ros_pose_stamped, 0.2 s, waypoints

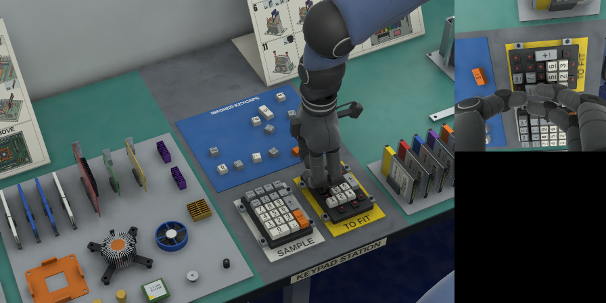R 648 19 898, 1 0 -100, -100 2 -1, 4, tips 0 -16 159, 15 16 161, -15 5 159. Camera -237 438 1964, 67 -19 -72, -31 -95 -3
pose: {position: {x: 0.6484, y: 0.0190, z: 0.8984}, orientation: {x: -0.702, y: 0.713, z: -0.002, w: 0.003}}
gripper: {position: 0.0039}
thumb: {thumb_x: 0.0000, thumb_y: -0.0159, thumb_z: 0.1587}
index: {index_x: 0.0152, index_y: 0.0159, index_z: 0.1611}
middle: {middle_x: -0.0152, middle_y: 0.0051, middle_z: 0.1585}

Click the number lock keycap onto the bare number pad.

pose: {position: {x: 0.6481, y: 0.0189, z: 0.8985}, orientation: {x: -0.702, y: 0.712, z: 0.001, w: 0.000}}
gripper: {position: 0.0000}
thumb: {thumb_x: 0.0000, thumb_y: -0.0125, thumb_z: 0.1570}
index: {index_x: 0.0152, index_y: 0.0104, index_z: 0.1587}
middle: {middle_x: -0.0152, middle_y: 0.0057, middle_z: 0.1586}
